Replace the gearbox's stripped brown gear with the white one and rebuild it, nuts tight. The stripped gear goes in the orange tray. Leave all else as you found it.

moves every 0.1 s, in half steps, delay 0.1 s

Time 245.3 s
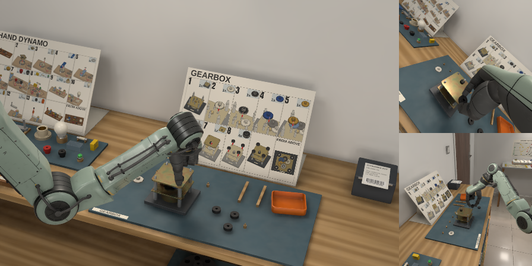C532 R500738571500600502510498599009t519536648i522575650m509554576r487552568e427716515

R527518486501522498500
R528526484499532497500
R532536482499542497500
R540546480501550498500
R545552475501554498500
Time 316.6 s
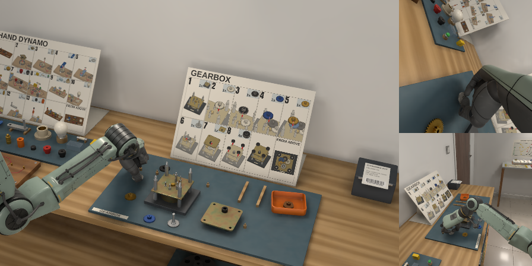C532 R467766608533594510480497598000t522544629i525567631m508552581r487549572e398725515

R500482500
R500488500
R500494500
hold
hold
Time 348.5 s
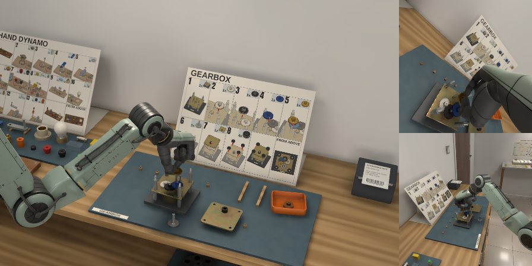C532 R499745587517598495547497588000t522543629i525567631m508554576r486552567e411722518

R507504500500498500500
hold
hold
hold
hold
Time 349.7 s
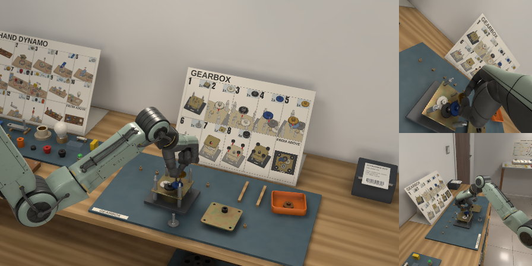C532 R500747587517598495545496589000t522543629i525567631m508554576r486552567e413721518

R500510500
R500510500
R500510500
R500510500
R500508500
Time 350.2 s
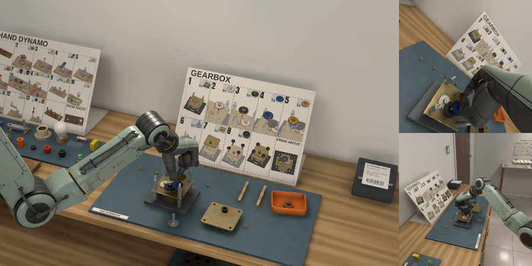C532 R500750587517598495545496589000t522543629i525567631m508554576r486552567e412722518

R500506500
hold
hold
hold
Rt500503499i500497499
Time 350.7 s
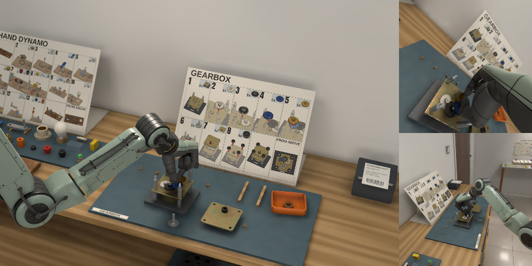C532 R501751587517598495545496589000t522543629i525567631m508554576r486552567e412722518

Rt500501500i500499500
Rt500499500i500501500
hold
Rt500498500i500502500
Rt500496500i499505500m500499505r500498504
Ri499505500m500498508r501497507
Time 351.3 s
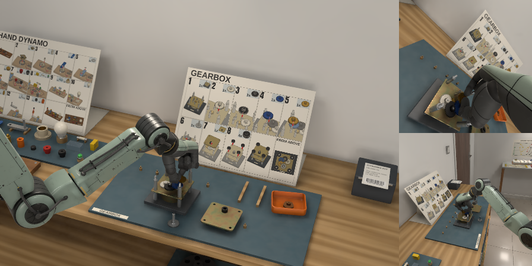C532 R501751587517598495545496589000t522542629i525568631m508554576r486552567e412722518

Rt500498500m500498509r501497508
Rm500500507r500499507
Rm500502504r500500505
R500494500m500500503
R498484499m500500502
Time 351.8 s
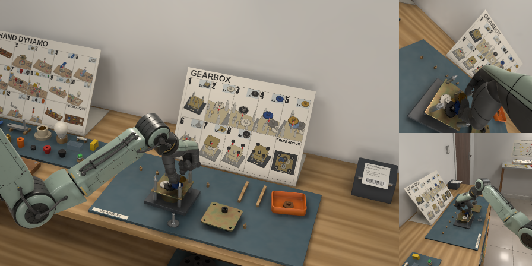C532 R501751587517598495545496589004t522539629i524573631m508552587r486549578e412722518

R500476493t500497500i500503500m500500502r500500501
R499474483502504501500t500496500i500504500
R496478463503510502500t500497500
R492484435506516506500
R491492418508518507500
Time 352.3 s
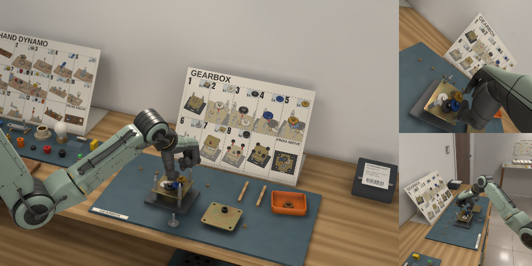C532 R500746583516599496548495587009t522536629i524577631m508552589r487549580e411722516

R492500416509520508500
R492514428507520509500
R494530448505516508500
R496544463506514506500
R500558472506516506500
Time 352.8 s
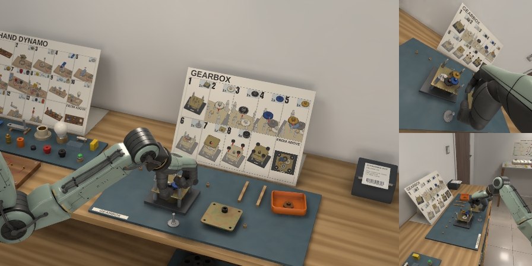C532 R497748563509600502563493577010t522536629i524577631m508552590r487549580e402725508

R498558480504514505500
R498538487503510502500
R500520493502506501500
R499508497
hold
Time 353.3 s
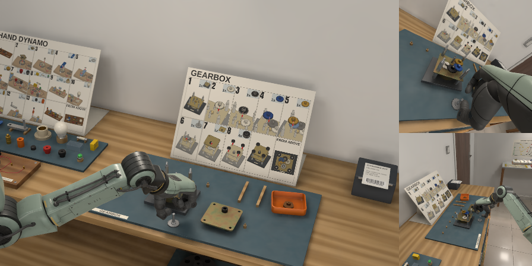C532 R497759558506600506572492569010t522536629i524577631m508552590r487549580e396726505

hold
hold
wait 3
R502506501t500501500i500499499
R502512501t500503499i500497498m500500499r500500499
R499516502t500501500i500498500m499500500r500499500
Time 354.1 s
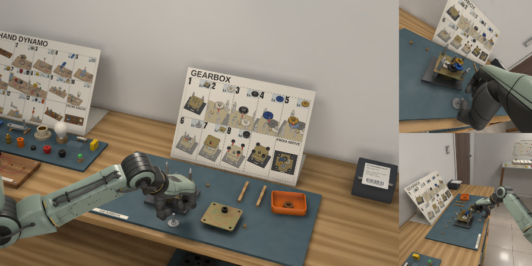C532 R497760558506600505572492569010t522536629i524577631m508552590r487549580e396726505

R499520502i500499500m499500500r500499500
R500518500t500502499i500498499m500500499r500500499
R500514500t501505498i501496498m501500496r500500496
Rt500501501i500500501m501500501r500500501
Rt500499501i500500501m500500502r500500501
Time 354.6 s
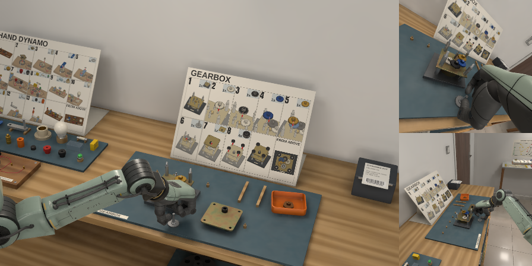C532 R497765558506600505572492569004t522539627i524573629m508552587r487548578e395727504

Rr500500502
Rt500503500i500496500
Rt500505500
Ri500496500
Rt500503500i501495500
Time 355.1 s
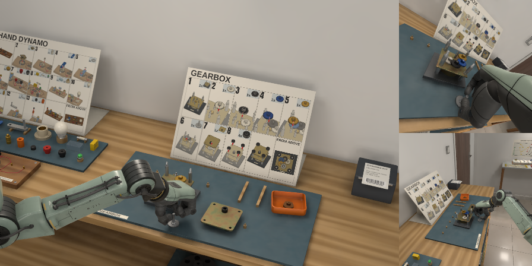C532 R497765558506600505572492569000t522542628i524570630m508552589r487548579e395727504

Rt500503500
Rt500498500i501495500
Rt500500499i500499499
Rt500503498i500498498m500500497r500501498
Rt501507497i500497497m500500496r500500496
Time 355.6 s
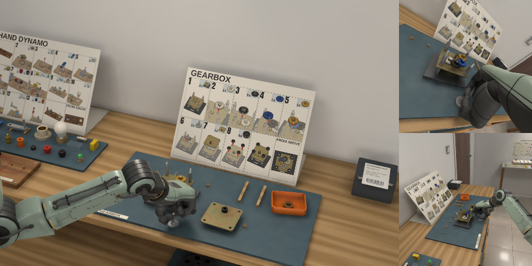C532 R497765558506600505572492569000t522542629i525566631m508552589r487548579e395727504

hold
R500496500i501496498m500500496r500500497
R500490500m500500496r500500497
R500486500i501495498m500500496r500500497
R500482500m500500496r500501497
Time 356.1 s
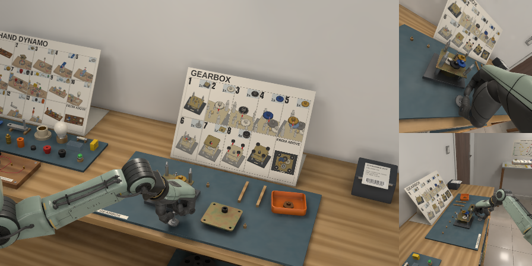C532 R497764558506600505572492569000t522544628i525566630m508552582r487548574e395727504

R500478500m500500496r500501497
R498478499
R500482500m500501497r500501497
R500488500
hold
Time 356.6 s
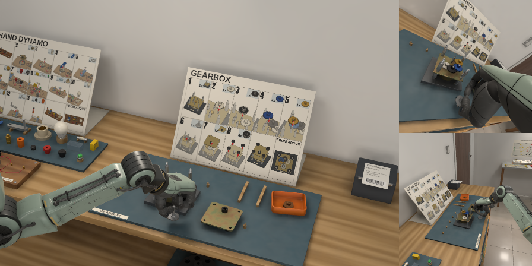C532 R497759558506600505572492569000t522544628i525566630m508553577r487550569e396726505

Rm500501499r500502499
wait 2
R501490503500498500500
R500480507500496500500
R500464516501492498500
R500448523501486498500
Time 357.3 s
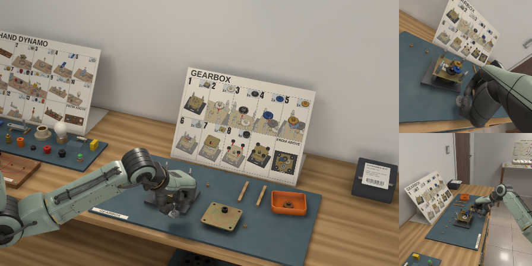C532 R497756559506600505571492570000t522544628i525566630m508554576r487552568e398726505

R499438530500482500500
R500434535500482500500
R501446538500484500500
R499464537500488500500
R500482539500490500500
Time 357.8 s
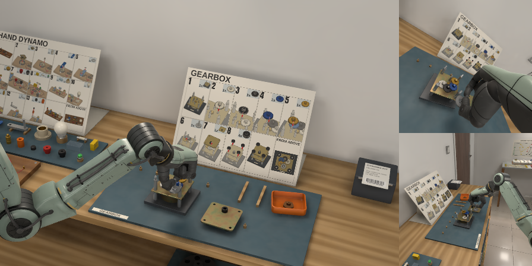C532 R497740567506600507559491580000t522544628i525566630m508554576r487552568e407724509

R501492549501488498500
R500502563503484499500
R501512573503482499500
R500516567501484498500
R501514554501486498500
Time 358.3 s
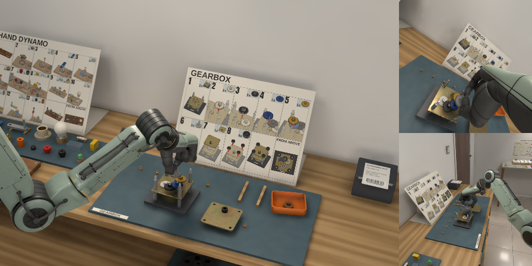C532 R497739583506600508548490587000t522544628i525566630m508554576r487552568e414722515

R498512534
R500510516
R500508504500498500500
hold
hold
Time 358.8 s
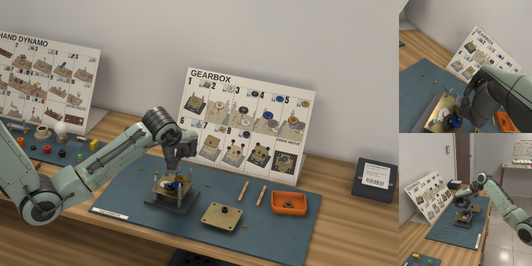C532 R497743592506600508541490591000t522544628i525566630m508554576r487552568e416720519

hold
hold
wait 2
R498502499
R498504499
R498506499
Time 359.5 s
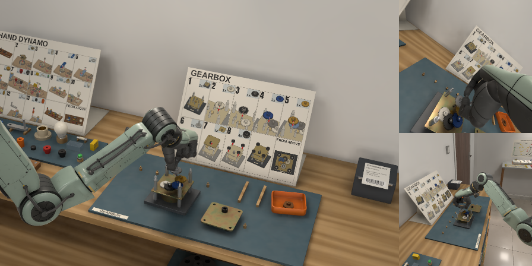C532 R497743591506600508541490591000t522544628i525566630m508554576r487552568e416720518

R500508500
R500508500
R500508500501502498500
R499508502
R499506502500500500500
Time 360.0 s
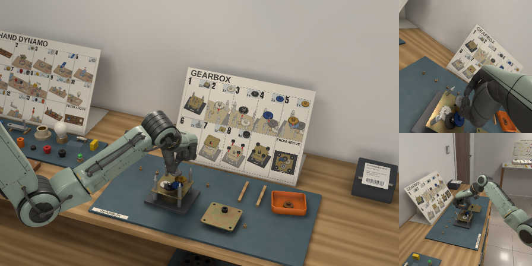C532 R497745591506599508542490590000t522544628i525566630m508554576r487552568e415721518

R500504500
hold
hold
hold
Rt501502499i501498499
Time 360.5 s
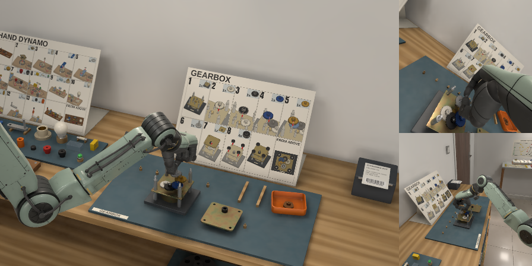C532 R497746591506599508542490590000t522544628i525566630m508554576r487552568e415721518

Rt501500500i500499500
Rt500499500i500501500
hold
Rt500499500i500501500
Rt500499500i500501500
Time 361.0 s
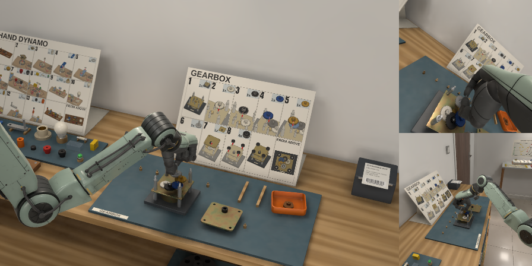C532 R497746591506599508542490590000t523543628i525568630m508554576r487552568e415721518

Rt500495500i499506500m500500501r500500501
Rt500494500i499507500m500499506r500498505
Rt500496500m500499507r500497508
Rm500500507r500497508
R500494500m500500507r500499506
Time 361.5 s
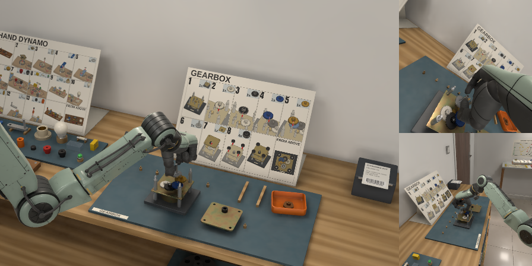C532 R497746591506599508542490590008t522537628i524575631m508553582r487549574e415721518

R500484500m500499506r500500504
R502478497m500499504
R507478492m500500502r500500501
R521488484499498502500m500500501
R535504472496498502500
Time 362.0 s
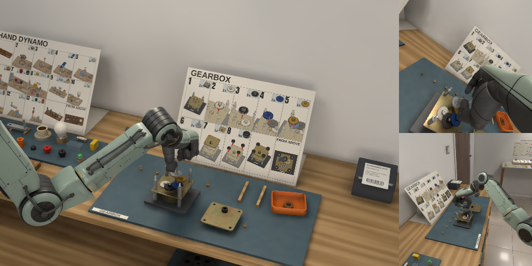C532 R498742590506599508541490590008t522537628i524575631m508553589r487549579e416720518

R553522457496498502500
R568534445495498504500
R578540435493498503500
R585542432493496503500
R579538438493496503500
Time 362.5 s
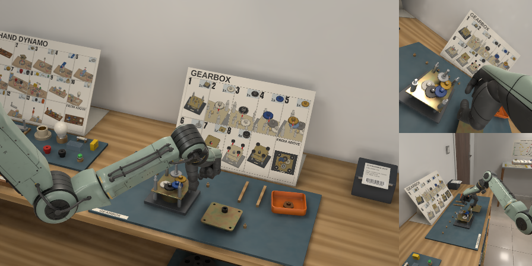C532 R516750576503600504539495592007t522537628i524575631m508552589r487549579e427716517

R564530447495498501500
R546522462497498501500
R529514475497500501500
R514506488
R505502496
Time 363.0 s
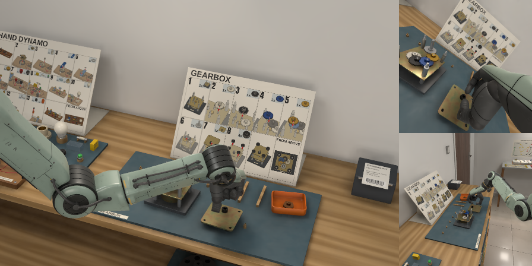C532 R529756564500600501537499593007t522537628i524575631m508552589r487549579e439710514

hold
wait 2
Rt500497505i499505507m500500505
Rt500484516i498521517m499505525
Rt500468520i503538518m498532550
Rt501461513i504539509m499561551
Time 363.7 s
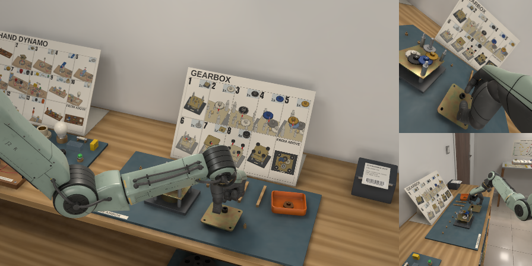C532 R530757564500600500538500593017t523531636i523584641m508552599r487549579e440709514

Rt499469503i506522502m500563530
Rt497483499i505510499m503538507
Rt497492498i504504499m502517500
Rt498497499m501507500
hold
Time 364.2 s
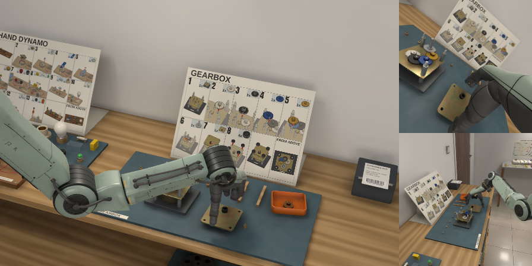C532 R530757564500600500538500593115t520488648i530623650m508622650r487549579e440709514

R500502500t500503501i500499500m500497500
R499510497t500505501i500496500m500495500
R499518497500498500500i500498500m500495500
R498526499t500507501i500503499m500499500
R500530500t500501500i501507498m500499500
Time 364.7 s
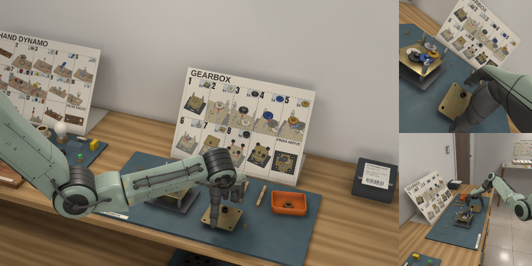C532 R530759563500600500537500593107t519492649i530615652m508621650r487549579e440710514

R500528500i501506498
R500520500t500497500i501503498
hold
R498502499i500497500
Rt500502500i500508498m500498500
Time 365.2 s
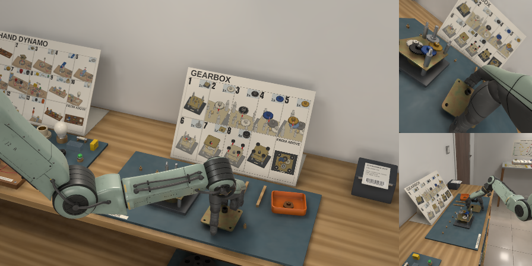C532 R530765563500600500537500593107t519492649i531616652m508620650r487549579e440710514

Rt500505500m500495500
Rt500508500m500492500
Rt500509500m500495500
Rt500501500m500495500
Rt500501500i500499500m500499500
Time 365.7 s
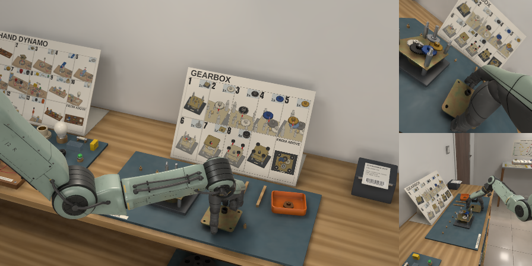C532 R530765563500600500537500593099t520500649i531623650m508613650r487549579e439710513

Rt500508501i500495501m500495500r500500497
Rt500516501i500493502m500492500
Rt500517501i500496501m500491500r500500496
R499494502t500517500i500497500m500490499r500500497
R499490502t500515500m500489499r500500497
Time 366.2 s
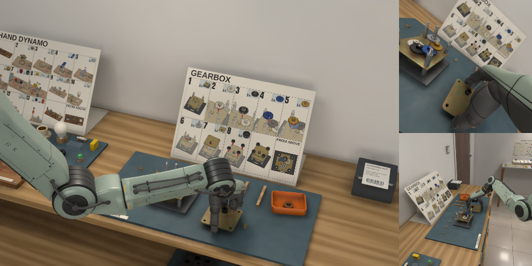C532 R530765563500600500537500593092t520502649i530615652m508612650r487549576e439710514

R500484500r500500497
R500480500r500501497
R500476500r500501497
R500474500
R500478500r500501497
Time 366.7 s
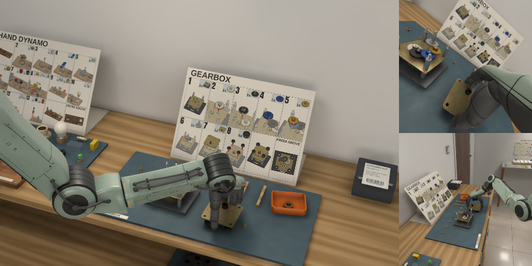C532 R530761563500600500537500593091t520503649i530614652m508613650r487550571e439710514

R500484500
hold
Rt499515501r500501499
R500498500
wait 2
R493492503
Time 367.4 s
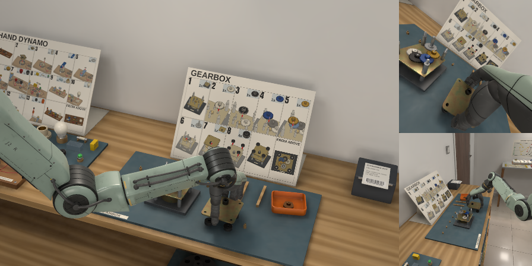C532 R530758563500600500537500593091t520503650i530614652m508613650r487551568e440709514

R487484506
R476474513498500499500
R463462522
R451448531
R441442537
